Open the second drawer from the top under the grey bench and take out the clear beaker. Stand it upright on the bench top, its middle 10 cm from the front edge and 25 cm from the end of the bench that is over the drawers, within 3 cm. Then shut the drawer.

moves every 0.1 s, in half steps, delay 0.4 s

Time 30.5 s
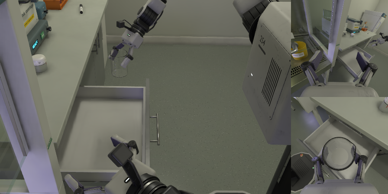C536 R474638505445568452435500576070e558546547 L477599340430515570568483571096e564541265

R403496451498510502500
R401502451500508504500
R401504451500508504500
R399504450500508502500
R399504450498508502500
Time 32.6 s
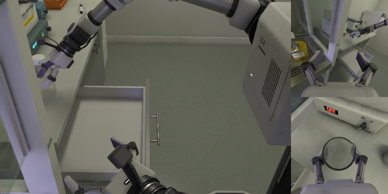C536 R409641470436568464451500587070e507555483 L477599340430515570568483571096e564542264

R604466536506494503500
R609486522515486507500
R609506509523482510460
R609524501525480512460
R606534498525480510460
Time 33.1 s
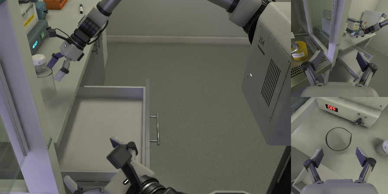C536 R424634477435568465451498587092e516539493 L477599340430515570568483571096e564542264

R604542496525480512460
R602548496525478514460
R600552498525478512463
R600556498525478512500
R596558499525480512500
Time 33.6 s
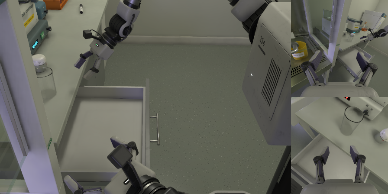C536 R448637479434568468441479578053e523531500 L477599340430515570568483571096e564542265

R594560499525480512500
R592562499525482512500
R592566499523482512500
R590568497523480512500
R586570498523480512500
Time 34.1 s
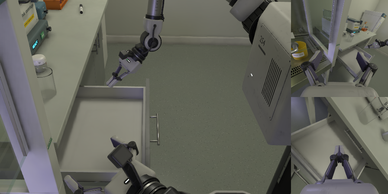C536 R473650478432567471432456558000e523538510 L477599340430515570568483571096e564542265

R584572498523482512500
R584574498523482514500
R582574498523482512500
R580576498523482512500
R570584497523482512500
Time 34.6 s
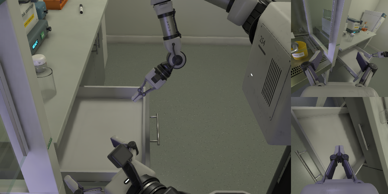C536 R496667477429565474430438535000e518559516 L477599340430515570568483571096e564541265

R552592499521484512500
R520598498513488507500
R490596499
R472566501502500500500
R466534501
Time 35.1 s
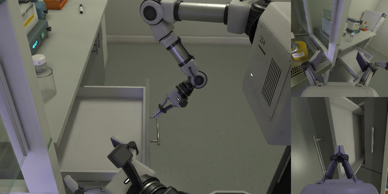C536 R516688476426562475434425509000e513593512 L477599340430515570568483571096e564541265

R462510504
R458502504
R442498504
R424498503
R404498503
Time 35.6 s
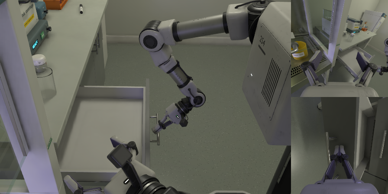C536 R514707476425561475437423501000e512610500 L477599340430515570568483571096e564541265

R390498505500500504500
R384496505501500506500
R384494505501500506500
R388494505501502506500
R388494503501502506500
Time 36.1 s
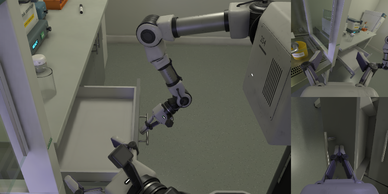C536 R499708476426562475436423501000e509603497 L477599340430515570568483571096e563541265

R388496503501500506500
R388496505501500506500
R390498505501500506500
R390498505501500506500
R390498503501500506500
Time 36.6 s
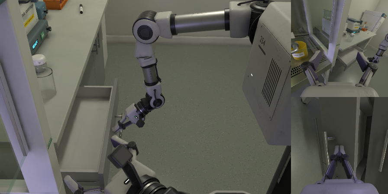C536 R469708477423559476438421501000e506597490 L477599340430515570568483571096e564541265

R394496504
R410496505500502504500
R430496503
R446496503
R458496502
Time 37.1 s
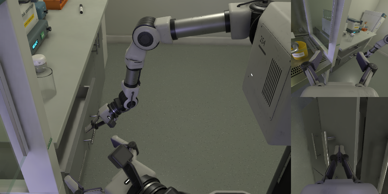C536 R440708478421556475442419501000e506602486 L477599340430515570568483571096e564542265

R478498502
hold
R500500502
hold
hold
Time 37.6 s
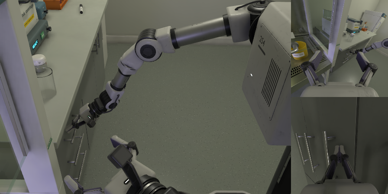C536 R422708478420555476443418501000e508612483 L477599340430515570568483571096e564542264

R542494500498500500540
R588484499500500500540
R614474499500500500540
R612468499500498500540
R612466497500498500540
R604468498500500500540
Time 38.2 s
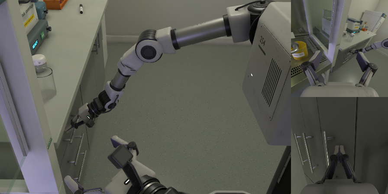C536 R423707478420555476443418502000e507610483 L477599340430515570568483571096e564542265

R566480500498500500536
R528494499
R506500501
hold
hold
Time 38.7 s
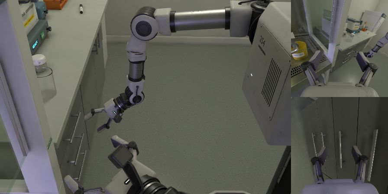C536 R451700477420555476443418501083e504592488 L477599340430515570568483571096e564542264

hold
hold
R502498502
hold
hold
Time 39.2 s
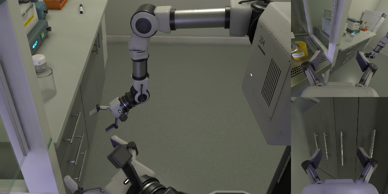C536 R454699477420555476443418502096e505591489 L477599340430515570568483571096e564542264

R502500502
hold
hold
hold
hold
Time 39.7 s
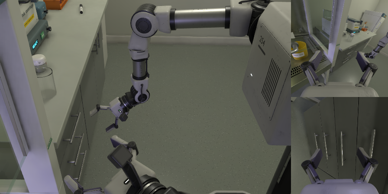C536 R455699478420555476443418502096e505591490 L477599340430515570568483571096e564542264

done
